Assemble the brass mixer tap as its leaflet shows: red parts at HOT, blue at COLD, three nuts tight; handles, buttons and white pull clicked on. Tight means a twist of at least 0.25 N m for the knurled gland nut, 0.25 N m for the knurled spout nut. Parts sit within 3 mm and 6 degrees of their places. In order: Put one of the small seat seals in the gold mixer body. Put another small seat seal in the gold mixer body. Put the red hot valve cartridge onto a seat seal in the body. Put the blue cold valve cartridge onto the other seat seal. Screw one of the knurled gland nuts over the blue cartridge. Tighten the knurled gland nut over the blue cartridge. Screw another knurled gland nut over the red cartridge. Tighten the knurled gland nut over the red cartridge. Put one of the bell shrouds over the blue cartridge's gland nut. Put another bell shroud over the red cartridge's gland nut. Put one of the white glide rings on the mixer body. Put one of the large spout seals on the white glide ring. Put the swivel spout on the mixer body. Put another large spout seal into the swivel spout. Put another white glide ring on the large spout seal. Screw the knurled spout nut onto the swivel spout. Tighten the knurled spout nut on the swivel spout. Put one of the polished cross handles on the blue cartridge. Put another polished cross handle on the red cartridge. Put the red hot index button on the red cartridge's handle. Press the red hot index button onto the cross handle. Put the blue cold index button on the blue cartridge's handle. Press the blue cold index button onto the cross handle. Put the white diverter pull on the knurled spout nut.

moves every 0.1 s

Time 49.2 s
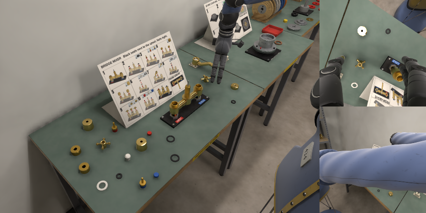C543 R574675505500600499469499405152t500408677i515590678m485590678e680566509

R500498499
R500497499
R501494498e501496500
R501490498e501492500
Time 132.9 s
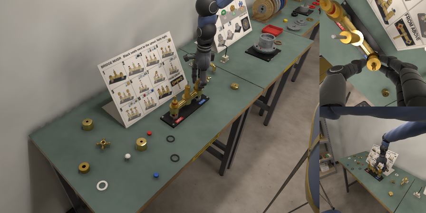C543 R548680484499600500489500599032t500472677i515527678m485527679e634541527

R500498498500506500500t500509497i500493498m500491497
R500499499500517499500t500507498i500495499m500493498
R500499499500528499500t500507497i500494498m500492497e499503500
R500498499500537500500t500509497i500493498m500492498
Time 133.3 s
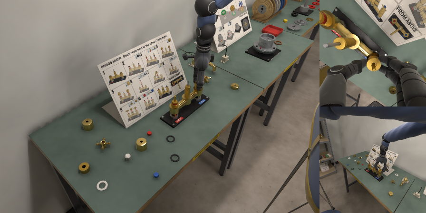C543 R548680484500600500514500599029t500474676i515525678m485526678e633542527

R500498499500544500500t500510496i500492497m500491497
R500498499500547500500t500512496i500491497m500489497
R500498499500547500500t500514495i500490497m500488496e502504501
R501498499500547500500t500515495i500489497m500487496
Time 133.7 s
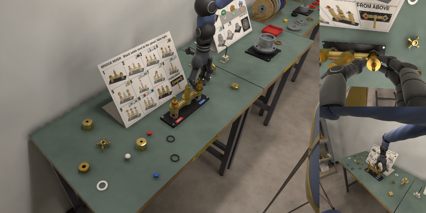C543 R548680485500600500574500567028t500474676i515524677m485525678e634544527

R501498499500547500500t500517494i500488497m500486496
R501498499500547500500e503504500
R501498499500547500500t500516494m500487496
R501498499500546500500
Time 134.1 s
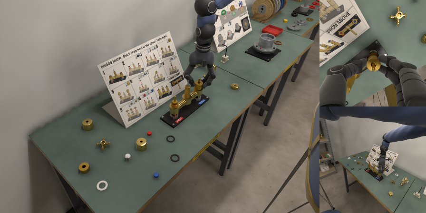C543 R548680485500600500600500502027t500474676i515524678m485525678e635546527

R502498499500547500500t500515495i500490497m500488496e504505500
R502498499500547500500
R502498499499547500500t500514495i500491497
R502498499499547500500m500489497e505504500
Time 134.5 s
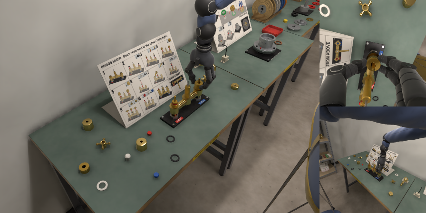C543 R548680485500600500577500436027t500474676i515524678m485525678e637548527

R502498498500547500500
R501498498500547500500
R501498498500547500500e503505500
R502498498500547499500
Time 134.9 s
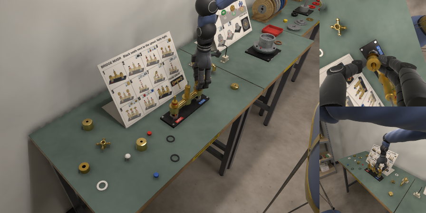C543 R548680485499600500516500401027t500474676i515524677m485525678e638550527

R502498498499547500500e502503499
R501498498499547500500t500513496i500492498
R501498498500547500500m500489497
R501498498500547500500
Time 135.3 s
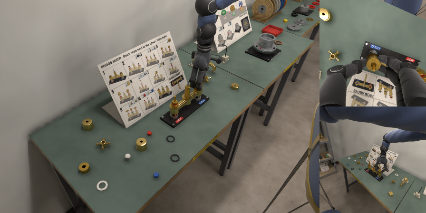C543 R549680485500600500447500415027t500474676i515524678m485525678e639551527

R501498497500547500500m500490497e502503500
R501498497500547500500
R501498497500547500500
R501498498499547500500t500511496i500492497e505504500
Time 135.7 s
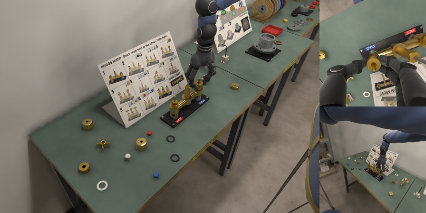C543 R549680485500600501404500471027t500475676i515524678m485525678e640553527

R500498498499547500500
R500498498500543500500t500510497m500490497
R500498498500537500500e503503500
R500498498500524500500
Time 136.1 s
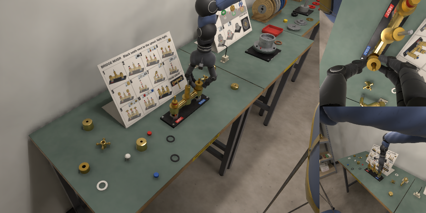C543 R549680484500600500406500535028t500474676i515524678m485525678e640555527

R500498498500510500500
Rt500509497i500494498m500491497
Rt500507498i500495499m500493498
R501498499
Rt500503499i500498499m500497499
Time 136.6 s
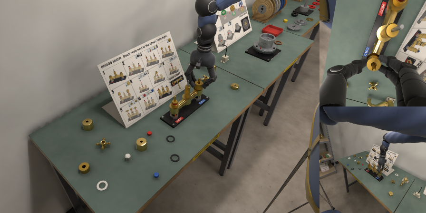C543 R549680484500600500410500543028t500474676i515525678m485525678e640555527

Rt500500499i500499500m500499500
R501498499500497500500t500498500i500501500m500501500
R501498499500492500500t500497500i500503500m500503500
R501499499501481500500t500496500i500504500m500504500
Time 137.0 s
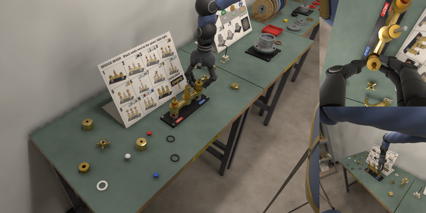C543 R549680485500600500407500537032t500472676i515527678m485527679e640555527

R500499499501468500500m500504500e501497501
R500498498500460500500
R500498499500455500500i500502500e500497500
R501499499500453500500t500499501
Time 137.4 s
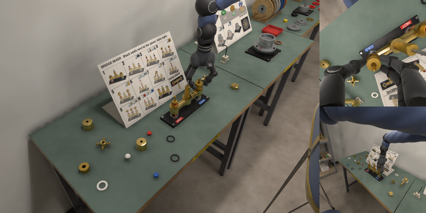C543 R549680485500600500404500472039t500469676i515530678m485531679e640553527

R500499499501453500500e501496501
R500498500501453500500
R500498500500453500500e499495500
R500499499500452500500
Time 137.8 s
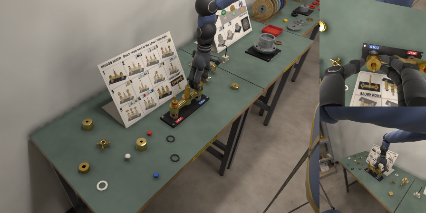C543 R549680485500600500446500416040t500468677i515531678m485531679e639551527

R500498499501452501500
R500498499501453500500e499498500
R500498499500453500500
R499499499500453500500e498496500
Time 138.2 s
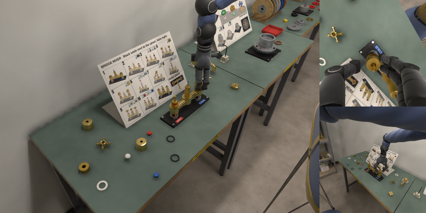C543 R549680485500600500507500400040t500468677i515531678m485531679e638550527

R499499498501453500500
R499498498501453500500
R499498498500453500500e498496500
R500498498500453500500
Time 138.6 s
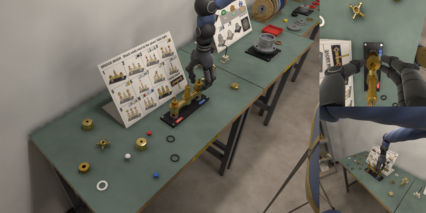C543 R548680485500600500577500436040t500468677i515531678m485531679e637548527

R500498498500453501500e499496499
R500498498500453501500
R500498498501453500500
R501499497501453500500e498497500
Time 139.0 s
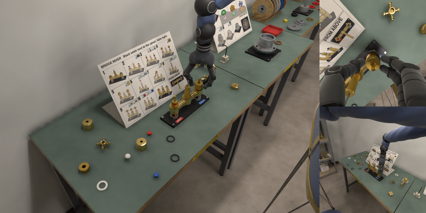C543 R548680485500600500600500494040t500468677i515531678m485531679e636546527

R500499497500453500500
R500499498500452500500e498495500
R500498498500453500500
R500498497500453501500
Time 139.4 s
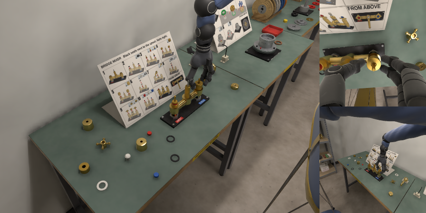C543 R548680485500600500573500568040t500468677i515531678m485531679e634544527

R501499498501453501500e500496500
R502498498501452500500
R501498498500454500500
R501499498500459500500e500497500
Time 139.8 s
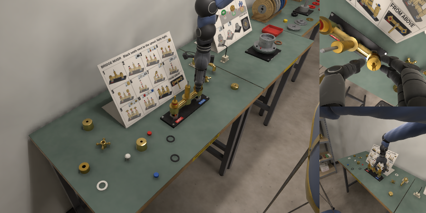C543 R548681484500600500511500599040t500468677i515531678m485531679e633542527

R501498498500468500500
R500498498500484500500
hold
hold
hold
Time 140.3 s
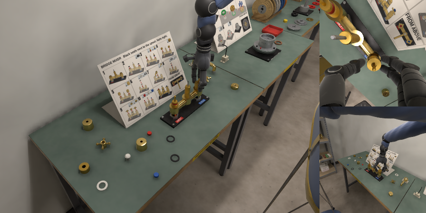C543 R548680484500600500490500599040t500468677i515531678m485531679e633541527

Rt500506500i500495500m500494500
hold
Rt500506500i500495500m500494500
Rt500505500i500495500m500499500
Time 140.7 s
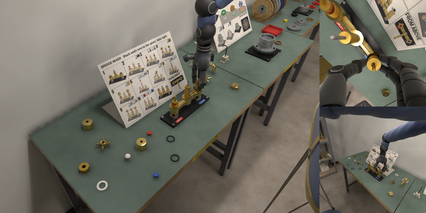C543 R548680484500600500490500599031t500473677i515527678m485527679e633541527

R500498498500502500500t500505498i500497499m500495498
R500498498500506500500t500513495i500491497m500488496
R500499499500516500500t500514494i500489496m500486495
R500498499500528500500t500512496i500490497m500488497e502503500
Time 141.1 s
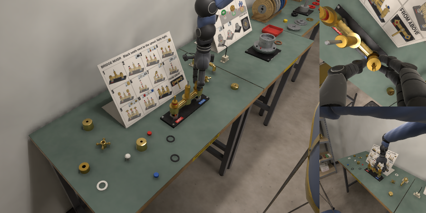C543 R548681484500600500508500600028t500475676i515525678m485526678e633542527

R500498499500538500500t500513496i500490497
R500498499500544500500t500516494i500488496m500487496
R500498499500547500500t500518493i500486496m500485495e503506500
R500498499500548500500t500519493
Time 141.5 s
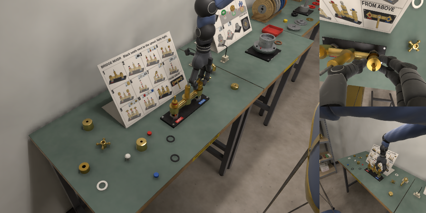C543 R548681485500600500568500573027t500475676i515525678m485525678e634543527

R500498500500547500500
R501498500500547500500e504505500
R501498499500548500500
R501498499500548500500
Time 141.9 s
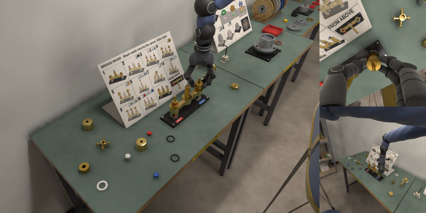C543 R548681485500600500598500519027t500475676i515525678m485525678e635546527

R502498499500547500500t500518494i500487496m500486496e504505500
R502498499500547500500
R502498499500547500500
R502498499499547500500e504502500
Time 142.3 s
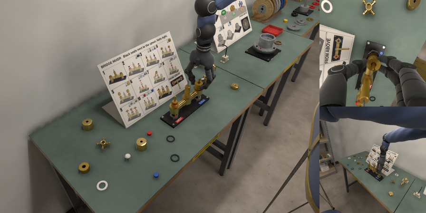C543 R548681485500600500586501449027t500475677i515524678m485525678e637548527

R502498499499547500500t500517493i500489496m500488496
R502498498500548499500t500516494
R502498498500548499500
R502498498500547500500e504504500
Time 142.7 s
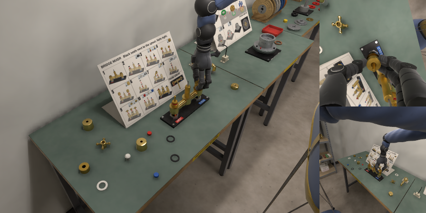C543 R548681486500600500522500402027t500475677i515524678m485525678e638550527

R502498498500547500500t500517494
R502498498499547500500
R502498497499547500500e504503500
R502498497500547500500
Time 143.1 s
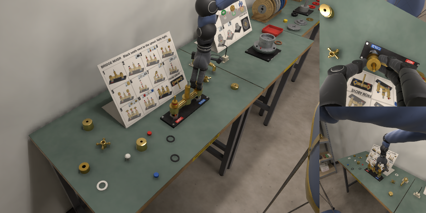C543 R549681485500600500452500412027t500475677i515524678m485525678e639551527

R501498497500548500500
R501498497499548500500
R501498497499548500500e503502500
R501498497500548500500
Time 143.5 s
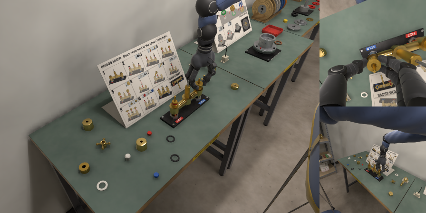C543 R549681484500600500406500466026t500476676i515523677m485527678e640553527

R499497499500548500500m500484496
R499498499500543500500
R500498501500537500500t500516494i500493498m500482495e504503500
R500498501500529500500
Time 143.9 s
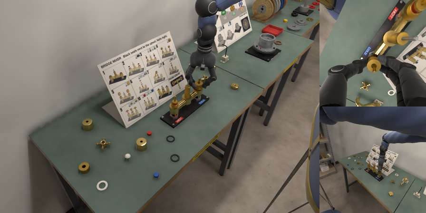C543 R549681484500600500402500520026t500476676i515521677m485528679e640555527

R500498501500520500500
R501498502500514500500t500515494i500496499m500483494
R502498503500510500500
R502498503501506500500t500514495i500499500m500483495
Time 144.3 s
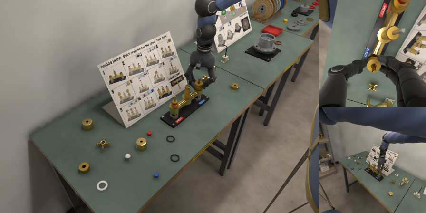C543 R549681484500600500409500542026t500476676i515522677m485527678e640555527

Ri500495499m500484495
Rt500515494i500494498
Ri500493498
Rt500513495i500494498m500486496
Rt500506498i500497499m500494498
Rt500499500i500501500m500501500
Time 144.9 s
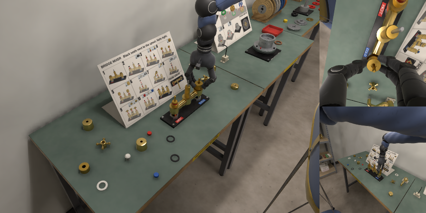C543 R549681484500600500410500543027t500475676i515522677m485527678e640555527

Rt500498500i500502500m500502500
Rt500498500i500503500m500503500
R501499500500500500500t500497500i500503500m500504500
R501499499t500490500i500510500m500509500
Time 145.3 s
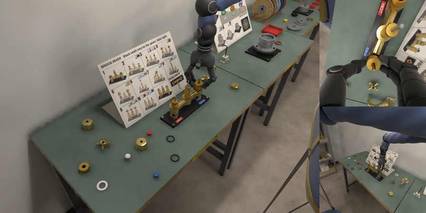C543 R549681485500600500410500543035t500471677i515527678m485531679e640555527

Rt500490500i500511500m500506500
Rt500493500
Ri500503500
hold
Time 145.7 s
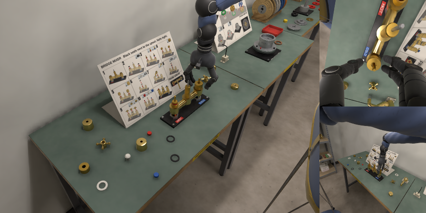C543 R549681484500600500410500543051t500463677i515536678m485536679e640555527

R501490498e501495500
R501479498e505489501
R499469497
R496463496500499500500
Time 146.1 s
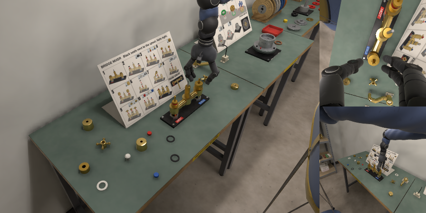C543 R549671484499600500410499543050t500463677i515536678m485536679e642551527

R490461490500496499500
R481463483500494499500
R471470475500491499500e463477499
R464478469500489500500e450466495
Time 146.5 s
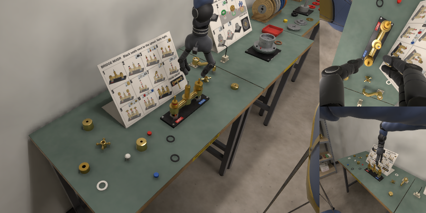C543 R539657476499600500406499533050t500463677i515536678m485536679e633544527

R461485466500488500500e446468492
R461491465500488500500e445474489
R461495466500487500500e446479487
R461499465500486500500e447490485
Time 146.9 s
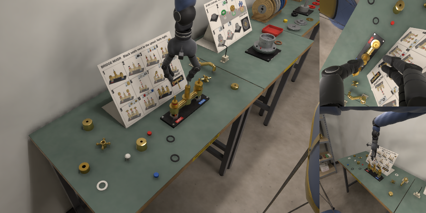C543 R522655462500600501401500514050t500463677i515536678m485536679e607531522

R461503465500485500500e448499483
R460503465500485500500e450502482
R460505465500484501500e452504480
R461507465500484501500e455505479
